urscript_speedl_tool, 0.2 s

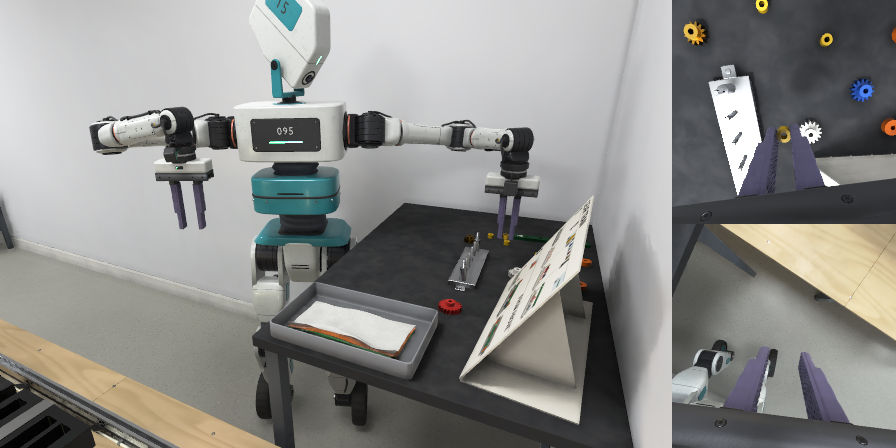R -381 355 983, -1 100 0, -100 -1 8, 40. L 459 434 1045, 0 100 0, 89 0 -46, 17. Base. Camera 538, -1 35 94, 100 3 0

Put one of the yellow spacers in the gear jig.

speedl(in_tool([0.000, 0.000, 0.000, 0.00, 0.00, 0.00]), a=5) # right
rq_move(176) # right
speedl(in_tool([-0.155, -0.122, 0.002, 0.00, 0.00, 0.00]), a=5) # left
rq_move(254) # left
set_base([0.000, 0.000, 0.00])
